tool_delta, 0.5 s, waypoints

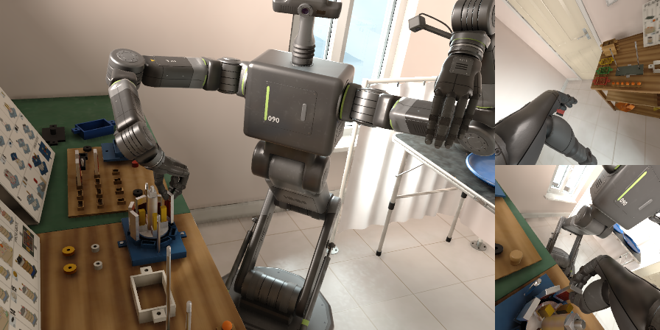R -150 689 1091, 1 100 1, 73 -2 68, 5, tips 15 35 124, 24 55 126, 7 56 125, -10 43 56, -22 42 51. L 388 339 839, 0 100 0, 40 0 91, 96, tips 15 12 123, 21 -106 124, 4 -106 125, -13 -107 122, -28 -104 102. Base. Camera 816, 4 47 88, 100 -8 0

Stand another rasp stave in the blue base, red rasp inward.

R498502505500501502495t502517494i498491497m499492497r500500500l500500500 L500500500 B500500500
